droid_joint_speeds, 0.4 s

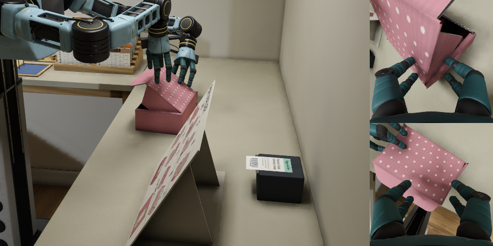R joints 81 28 -78 100 -92 86 -41, 451 -12 192, 0 24 -97, 37 -90 -22, 75, tips 19 -46 131, 19 46 131, -19 46 131, -19 -46 131. L joints 51 43 -53 83 96 -81 -38, 506 153 98, -9 -58 -81, -45 75 -49, 55, tips 19 33 130, 19 -38 131, -19 -36 131, -19 36 131. Torso joints 706. Base. Camera 658 -1532 655, -7 92 -39, 100 9 3

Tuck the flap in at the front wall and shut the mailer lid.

[0.18, -0.65, -0.39, -0.08, -0.38, 0.11, -0.99, 0.33, 0.000, 0.000, 0.000, 0.000, 0.000, 0.000, 0.000, 0.000, 0.000, 0.000, 0.000, 0.000, 0.00, 0.00, 0.00, 0.01, 0.00, -0.01, 0.01, 0.55, 0.000, 0.005, 0.003, 0.000, 0.005, 0.000, 0.000, 0.000, 0.000, 0.000, 0.000, 0.000, 0.000, 0.000, 0.000, 0.000]
